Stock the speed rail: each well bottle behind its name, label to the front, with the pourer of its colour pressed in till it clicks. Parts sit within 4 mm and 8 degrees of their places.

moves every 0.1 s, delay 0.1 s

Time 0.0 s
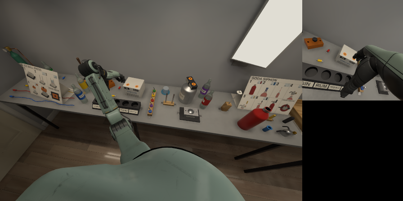C552 R434637393500600500545500590115t519487648i527625649m505626650r484626645e462632307 E526552

hold
R500498500
R500493500e500493500
R500486500e500486500
R500480500e500481500
R501475499e499478501
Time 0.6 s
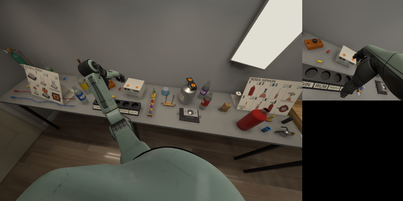C552 R433636393500600500544500590115t519487648i527625649m505626650r484626645e462632307 E526552

R501475500e499478501
R500479500e500480501
R500483500e500481500
R500481500e500480500
R500479500e500480500
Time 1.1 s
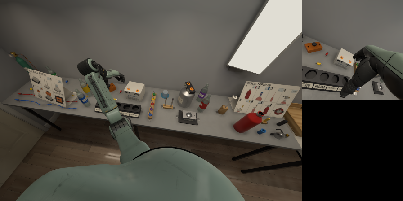C552 R434635393500600500544500590115t519487648i527625649m505626650r484626645e462632308 E526552

R500480500e500480500
R500480499e500480500
R500480500e500480500
R500480500e500481500
R500482500e500482500
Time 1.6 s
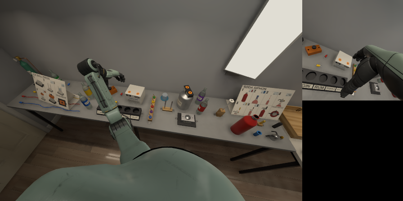C552 R433635393500600500544500590115t519487648i527625649m505626650r484626645e462632308 E526552

R500484500e501483499
R501489500e502485497
hold
hold
hold
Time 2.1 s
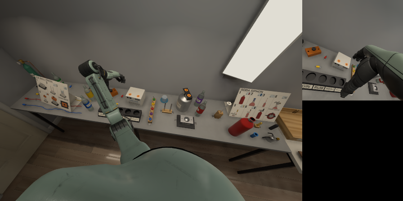C552 R434637393500600500545500590115t519487648i527625649m505626650r484626645e462632307 E526552

hold
hold
hold
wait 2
R494506499500501500500t500503501i500497501m500497500r500497500
R487513499500502500500t500507501i500493501m500493500r500493500
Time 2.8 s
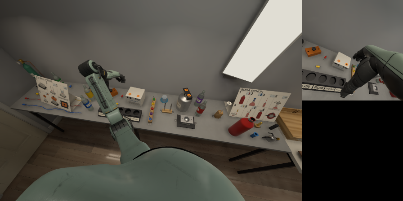C552 R433637393500600500545500589115t519487648i527625649m505626650r484626645e462632307 E526552

R480522499500503500500t500510501i500490501m500490500r500490500
R475529498500503500500t500511500i500490500m500489500r500489500
R472532498500504500500t500510500i500490500m500489500r500489500
R471530498501505500500t500510500i500490500m500489500r500489500
R474523498501505500500t500511500i500490500m500489500r500489500
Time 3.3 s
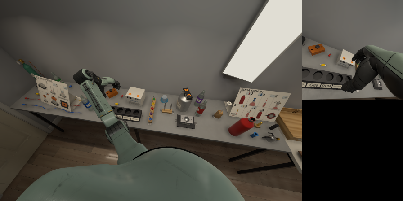C552 R421652392500600499551500586089t520502649i527610650m505611650r484611645e458632304 E526552

R480515498500504501500t500511500i500490500m500489500r500489500
R489507499t500511500i500490500m500489500r500489500
Rt500510500i500490500m500489500r500489500
Rt500508500i500496500m500495500r500495500
Rt500502500i500496500m500496500r500496500
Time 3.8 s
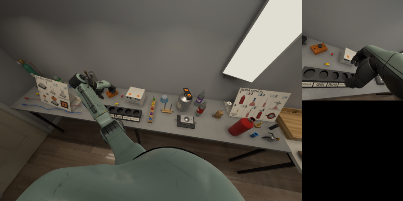C552 R413658392500600500555500584057t520518649i527594650m505593650r484593645e453629303 E526552

Rt500502500i500497500
hold
Rt499500500 B500500499
Rt500501500 B502500495
B504500489
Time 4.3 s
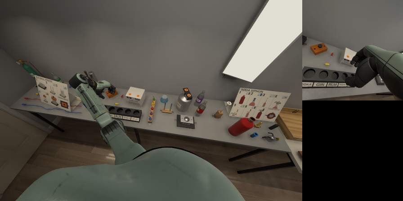C552 R413658392500600500555500584051t519520649i527591650m505591650r484591645e454629303 E526552

B507500483
R501500501 B509500478
R501500502500501500500 B511500472
R501500501 B512500467
R501500500500500500500 B514499463
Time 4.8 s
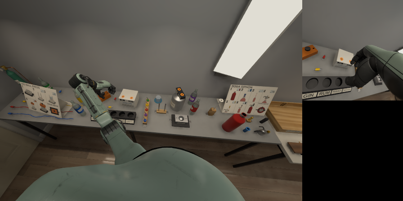C552 R413658392500600500555500583051t519521649i527591650m505591650r484591645e452629302 E526552

B516499458
B518499454
R502500501 B520499450
B521499446
B522499443
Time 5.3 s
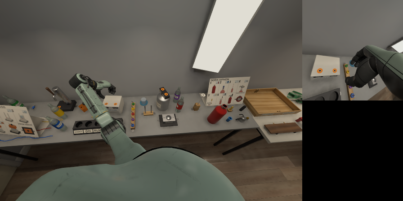C552 R414658392500600500555500583051t519521649i527591650m505591650r484591645e452629301 E526552

B523499440
B524499438
B525498435
B526498433
B526498434
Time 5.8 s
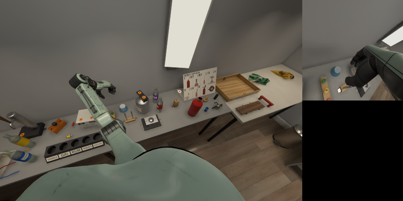C552 R414658392500600500555500583051t519521649i527591650m505591650r484591645e451629301 E526552

R501499500 B527498434
B527498433
B526498433
B526498433
B526498435
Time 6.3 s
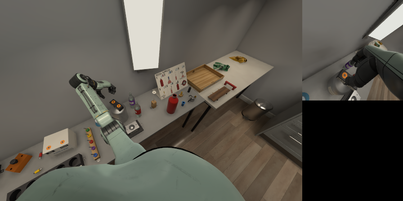C552 R414658392500600500555500583051t519521649i527591650m505591650r484591645e451629300 E526552

B525498436
B524498438
B523498441
B522498444
B520499448
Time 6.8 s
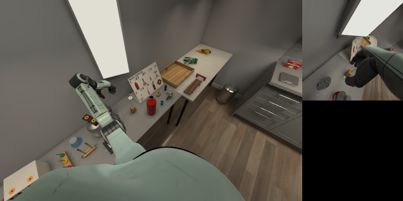C552 R414658392500600500555500583051t519521649i527591650m505591650r484591645e451629301 E526552

R500500499 B519499452
B518499454
B516499458
R500499499 B514499463
B512499467
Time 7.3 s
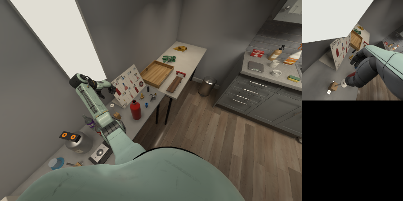C552 R414658392500600500555500583051t519521649i527591650m505591650r484591645e452629301 E526552

B510499473
R499500499 B508499478
B506499483
R498500499 B504499489
B502499494
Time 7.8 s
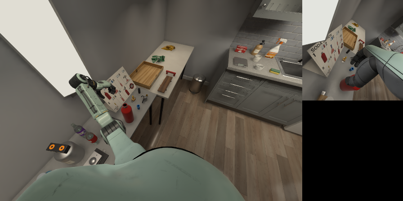C552 R413658392500600500555500583051t519521649i527591650m505591650r484591645e453629302 E526552

B497499498
R500499499 B489499499
B479499498
B469500495
B461500493
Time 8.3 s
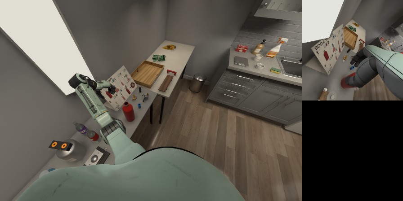C552 R413658391500600499555501584051t519521649i527591650m505591650r484591645e454629303 E526552

B454500494
B448500495
B444501495
B443501495
B442501497
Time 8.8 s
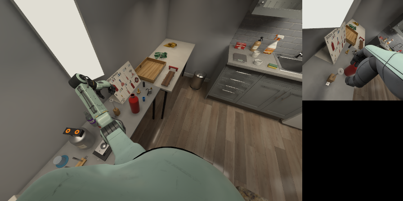C552 R413658392500600500555500583051t519521649i527591650m505591650r484591645e455629306 E526552

B443501498
B447501499
B452501500
B458501500
B466501500
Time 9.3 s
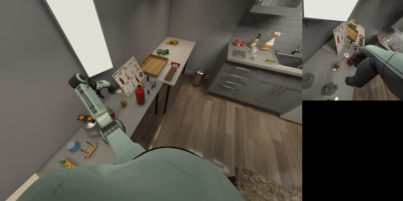C552 R413657392500600500555500583051t519521649i527591650m505591650r484591645e455629306 E526552

B475501501
B485501502
hold
hold
hold
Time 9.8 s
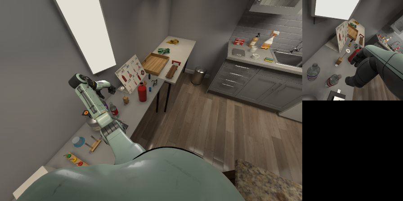C552 R413657392500600500555500583051t519521649i527591650m505591650r484591645e454629303 E526552

hold
hold
hold
hold
hold
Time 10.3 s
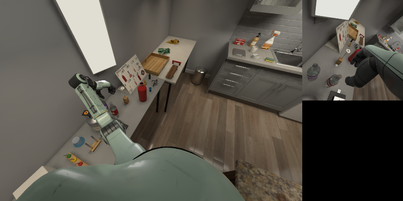C552 R413657392500600500555500583051t519521649i527591650m505591650r484591645e453629303 E526552

hold
hold
B500500500 E503500
E519498
E548495
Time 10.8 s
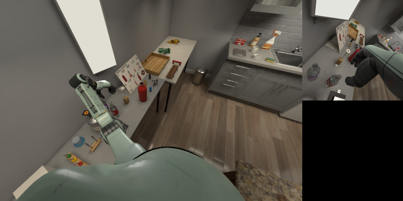C552 R415657393500600500556500583051t519521649i527591650m505591650r484591645e454629303 E527552

E582492
E611489
E630488
E635487
E627488
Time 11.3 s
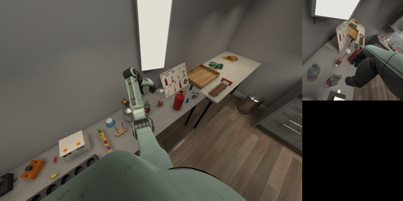C549 R505658413500600500590500545051t519521649i527591650m505591650r484591645e495630316 E556549

E604490
E571493
hold
hold
hold
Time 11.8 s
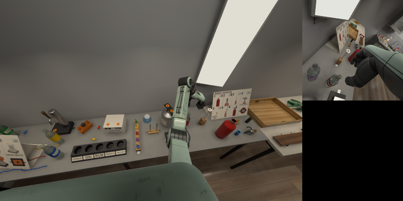C546 R584659391500600500600500500051t519521649i527591650m505591650r484591645e532631308 E583546

hold
hold
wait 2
R499508500t500504500i500495500m500496500r500496500
R499518501t500505500i500494500m500495500r500495500
R499526502t500505500m500495500r500495500
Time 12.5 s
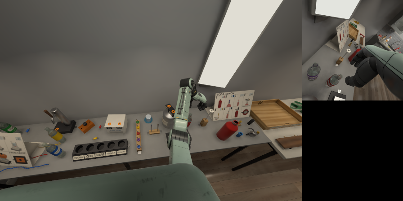C546 R586662390500600500600500499047t520523649i527588650m505589650r484589645e533631308 E583546

R498530503t500502500m500499500
R498533502t500507499i500496499m500498500
R498533502t500500499i500499500m500499500
R498533501t500501500
R499532500i500502500
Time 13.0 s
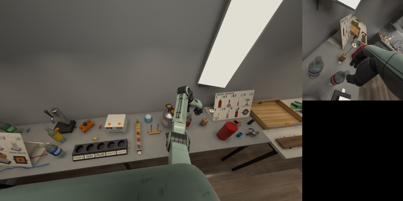C546 R585679392500600499600500499036t520529648i527583650m505585650r484586645e532634306 E583546

R500528500
R500522500
R500512500
hold
hold
